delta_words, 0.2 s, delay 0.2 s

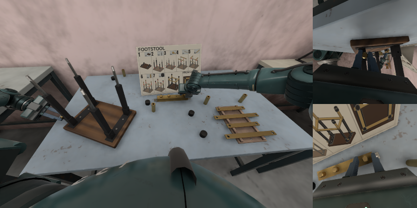R 180 437 514, 3 82 57, 100 1 -6, 37. L -479 426 324, 83 55 -9, 30 -31 90, 16. Base. Head 10 46. Camera 484, 0 72 70, 100 0 0

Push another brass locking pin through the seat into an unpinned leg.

R down 4 away 2 tipaway 1 close 37 L right 0 close 16 B500500500
